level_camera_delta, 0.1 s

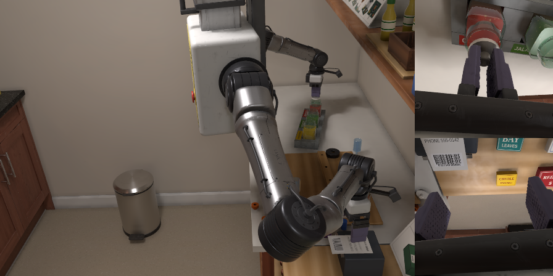R 315 795 895, 0 100 0, 8 0 -100, 94. L 442 866 1899, 0 100 0, -32 0 -95, 12. Base. Camera 1861, -4 49 87, 100 8 0

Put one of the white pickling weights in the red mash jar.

L500501500501499500498 B500500500
